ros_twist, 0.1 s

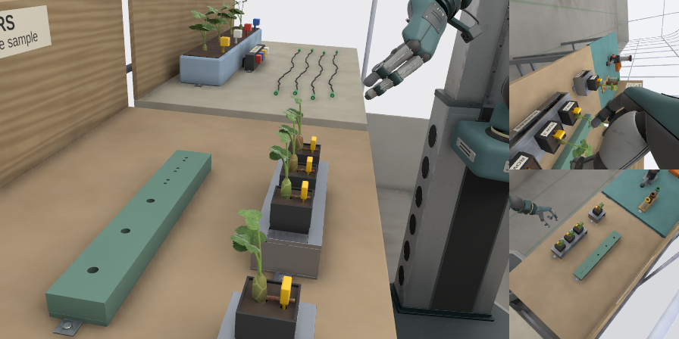R 404 -411 1042, -10 -63 -77, 99 -12 -3, 32, tips 15 14 124, 15 80 125, 6 44 75. Base. Camera 1080 -545 1199, -91 -4 -41, -7 100 5

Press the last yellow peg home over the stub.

finished: true
